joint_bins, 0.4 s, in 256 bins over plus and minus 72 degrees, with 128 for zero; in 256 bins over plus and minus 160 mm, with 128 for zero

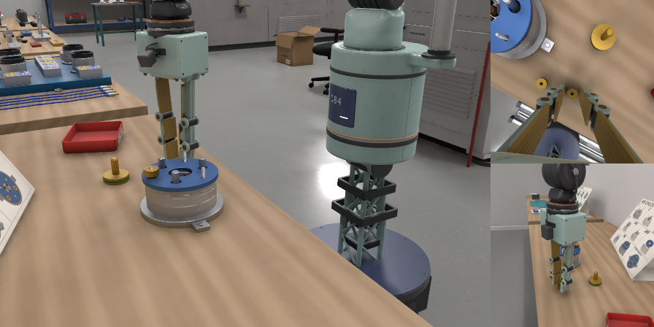R joints -19 46 104 0 30 -4, 762 247 885, 0 0 -100, 38 -92 0, 36. Torso joints 163. Camera 1084 1135 1231, -44 -82 -37, -88 48 -1

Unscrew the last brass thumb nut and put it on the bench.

127 121 124 128 139 184 52 128
